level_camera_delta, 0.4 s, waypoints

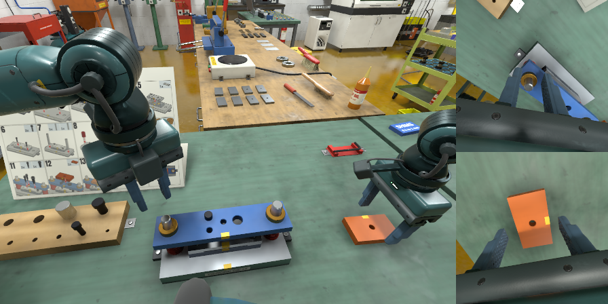R 309 378 237, 0 100 0, -10 0 99, 76. L -123 276 215, 0 100 1, 79 0 61, 30. Base. Head -8 40. Camera 427, 0 64 77, 100 0 0

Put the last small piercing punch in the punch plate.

R500500500 L346540502500500501500 B500500500 E501500
